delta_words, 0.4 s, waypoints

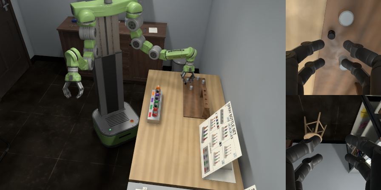R -419 965 1121, -2 87 -50, 100 0 -4, 40, tips 18 -28 146, 18 28 147, -18 28 146, -18 -28 146. L 404 1191 1608, 1 99 -13, 100 0 7, 30, tips 18 23 147, 18 -23 146, -18 -23 147, -18 23 147. Base. Camera 1254, 1 65 76, 100 -2 0

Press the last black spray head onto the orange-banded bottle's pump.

R right 0 tipaway 0 open 1i500500500m500500500r500500500 L left 4 down 17t500500500i500499500m500500500r500499500 B500500500
